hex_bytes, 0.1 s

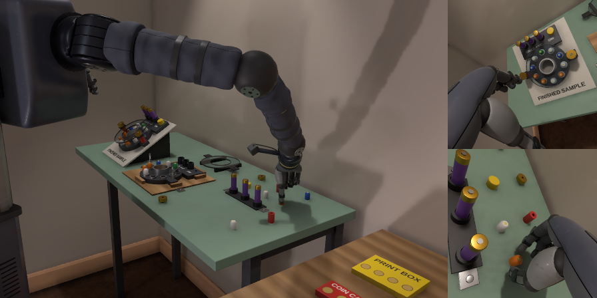R 178 498 1172, 0 100 0, 11 0 99, 15, tips 15 26 124, 16 68 126, 6 43 74, -10 40 66, -21 39 60. L -518 253 1527, 0 100 0, -66 1 -75, 96, tips 15 12 123, 21 -106 124, 4 -106 125, -13 -107 122, -28 -104 102. Base. Camera 526, 0 29 96, 100 -1 0

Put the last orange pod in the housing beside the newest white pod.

800800818800800800D89800800800800800800800800800800800800800800800800800800800800800000800800800800800800800800800800800800800800800800800800
